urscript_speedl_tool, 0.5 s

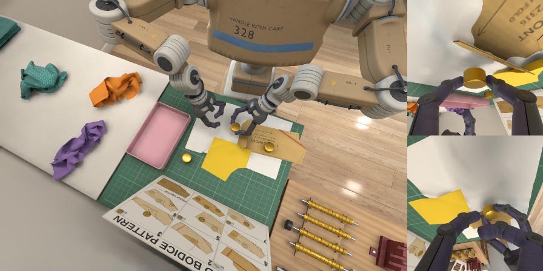R 5 656 287, 37 91 -20, 64 -10 76, 0, tips 0 0 146, 0 11 108. L 75 701 287, -59 79 -19, 31 0 -95, 28, tips 0 22 145, 0 -23 146. Base. Camera 1522, -7 94 34, 100 7 0

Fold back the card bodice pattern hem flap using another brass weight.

speedl(in_tool([0.000, 0.000, 0.000, 0.00, 0.00, 0.00]), a=5) # right
rq_move(255) # right
set_thumb([0.000, 0.000, 0.000]) # right
set_index([0.000, 0.000, 0.000]) # right
speedl(in_tool([0.002, 0.032, -0.090, 0.41, 0.02, 0.48]), a=5) # left
rq_move(228) # left
set_thumb([0.000, 0.000, 0.000]) # left
set_index([0.000, 0.000, 0.000]) # left
set_base([0.000, 0.000, 0.000])
